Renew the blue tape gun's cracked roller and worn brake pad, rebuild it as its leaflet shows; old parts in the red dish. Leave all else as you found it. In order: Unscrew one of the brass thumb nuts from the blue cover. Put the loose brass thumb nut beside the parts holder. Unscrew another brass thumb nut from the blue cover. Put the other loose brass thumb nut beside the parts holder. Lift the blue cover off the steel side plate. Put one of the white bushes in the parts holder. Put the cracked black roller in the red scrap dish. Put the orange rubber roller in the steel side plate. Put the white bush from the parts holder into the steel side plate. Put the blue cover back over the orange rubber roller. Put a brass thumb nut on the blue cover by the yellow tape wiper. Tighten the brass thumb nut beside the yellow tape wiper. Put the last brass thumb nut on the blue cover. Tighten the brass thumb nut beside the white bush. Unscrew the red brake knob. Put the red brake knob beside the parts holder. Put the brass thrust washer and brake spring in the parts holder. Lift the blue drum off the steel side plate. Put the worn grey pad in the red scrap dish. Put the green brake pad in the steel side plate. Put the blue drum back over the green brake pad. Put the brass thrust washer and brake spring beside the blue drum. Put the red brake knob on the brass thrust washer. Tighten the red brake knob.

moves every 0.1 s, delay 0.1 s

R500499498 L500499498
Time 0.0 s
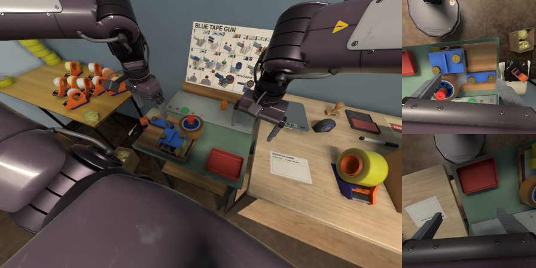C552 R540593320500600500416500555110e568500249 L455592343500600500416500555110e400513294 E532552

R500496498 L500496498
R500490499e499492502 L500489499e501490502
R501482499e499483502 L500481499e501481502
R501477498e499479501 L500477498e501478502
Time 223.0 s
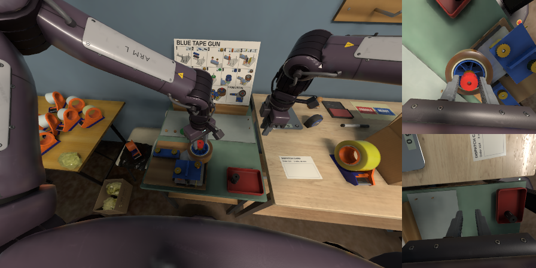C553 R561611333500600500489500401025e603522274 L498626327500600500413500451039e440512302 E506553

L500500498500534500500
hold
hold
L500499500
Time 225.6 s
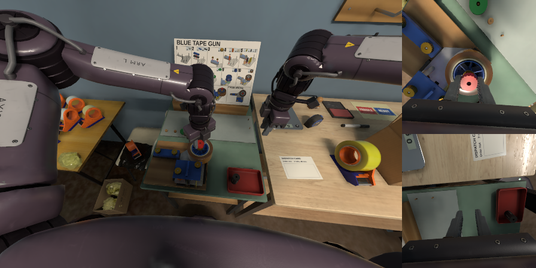C553 R561611332500600500489500401025e603522274 L498625327500600500576500565031e430531311 E506553

L501499498500442500490e502501501
L501499498500441499500e501499500
L500499499500441499500e502497499
L500499499500442499500e501500500
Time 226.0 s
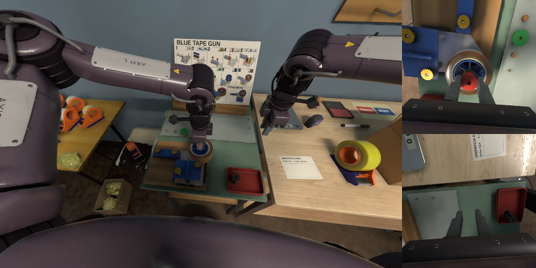C553 R561610333501600500489500401025e603522274 L498625327500600500497500600030e430531312 E506553

L500499499500442499500e500503501
L500499499500441499500e501502501
L500499499500445499514
L500499499500467499509
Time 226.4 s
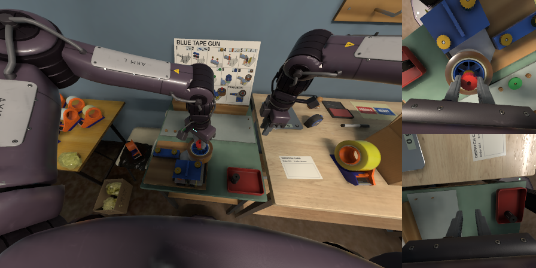C553 R561611333500600500489500401025e603522274 L498625327500600500420500560030e430531311 E506553

L500499499500488499500
hold
L499500499500504500500
L499500499500526500500e504492498
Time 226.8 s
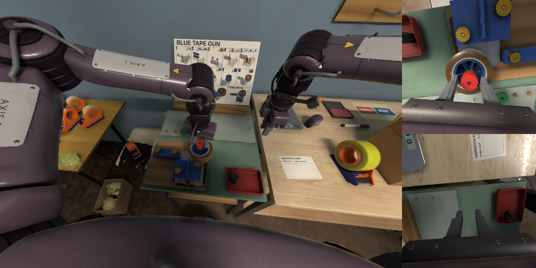C553 R561611333500600500489500401025e603522274 L498625327500600500406500533044e429533312 E506553

L499499499500548500500
L499499498500557500500
L499499498500558500500e506489496
L499499499500558500500
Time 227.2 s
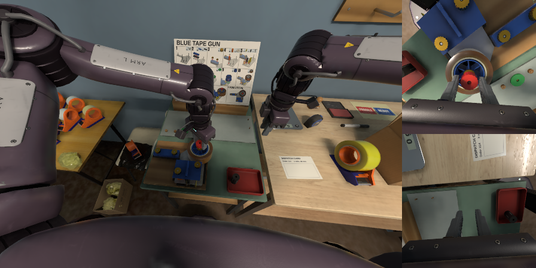C553 R561611333500600500489500401025e603522274 L498625327500600500441500581039e431529311 E506553

L499499499501558500500e507486494
L499500499500558500500
L499499499500559500500e508486494
L500499499500559499500
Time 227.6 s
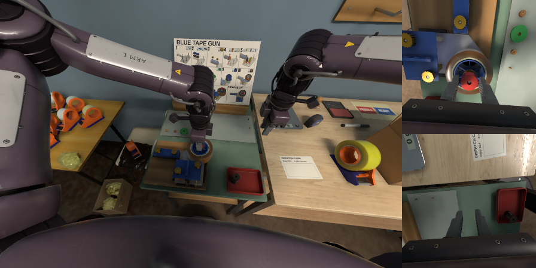C553 R561610333500600500489500401025e603522274 L498625327499600500526500597039e433522308 E506553

L499499499500558499500e509487493
L499500499500558500500
L499499499501558500500
L499499499500559500500e511487492
